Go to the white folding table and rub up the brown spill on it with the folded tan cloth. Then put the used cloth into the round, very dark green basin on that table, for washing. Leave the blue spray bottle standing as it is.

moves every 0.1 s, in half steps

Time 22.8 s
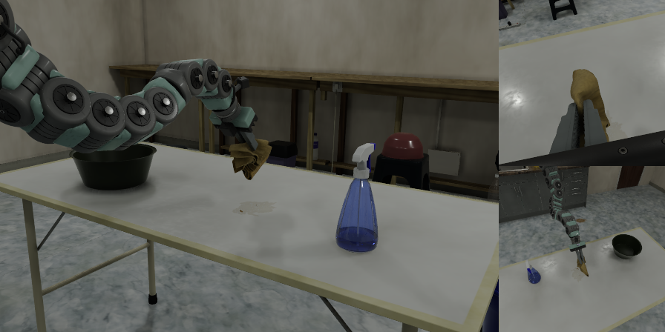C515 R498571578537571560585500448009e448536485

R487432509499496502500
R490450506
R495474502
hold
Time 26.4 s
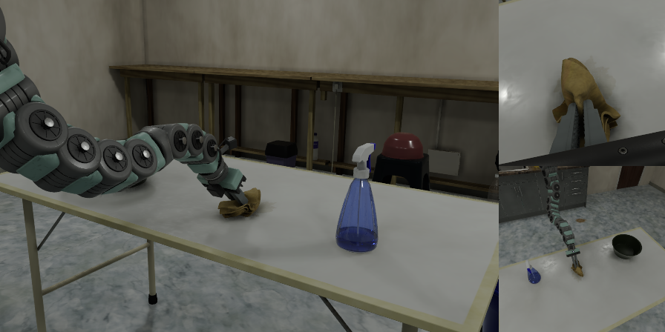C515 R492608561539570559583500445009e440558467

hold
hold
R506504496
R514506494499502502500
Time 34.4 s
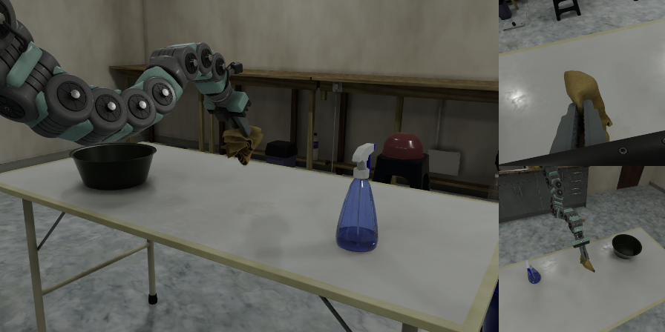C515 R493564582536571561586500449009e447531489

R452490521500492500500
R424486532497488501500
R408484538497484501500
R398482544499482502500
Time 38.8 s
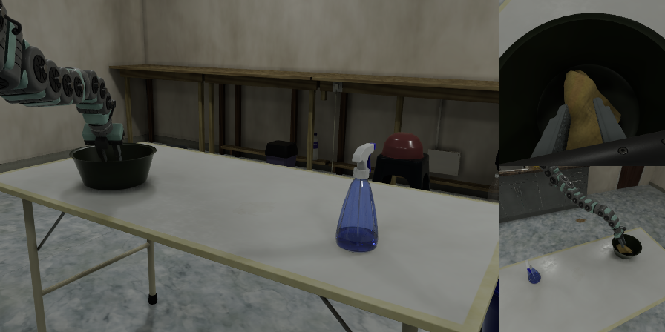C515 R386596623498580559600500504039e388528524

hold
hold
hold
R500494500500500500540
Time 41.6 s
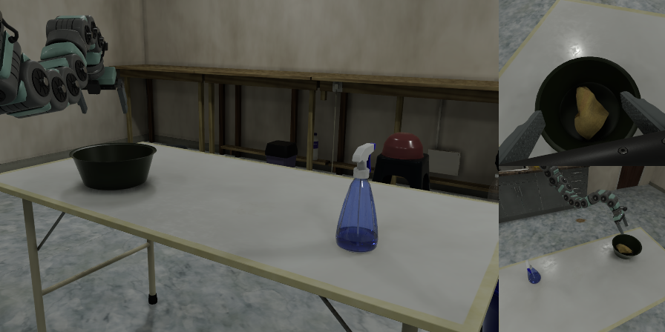C515 R387554612498579561600500504110e393520518

hold
hold
hold
hold
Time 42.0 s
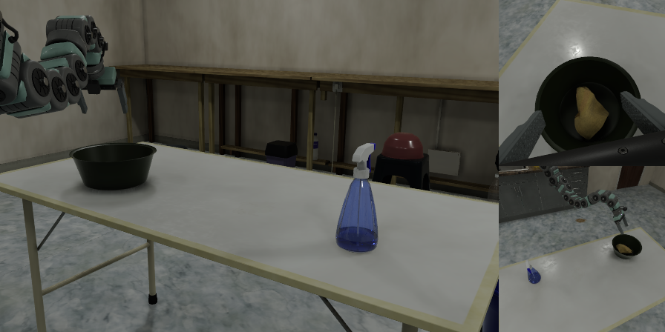C515 R387554612498579561600499504110e393520518

done
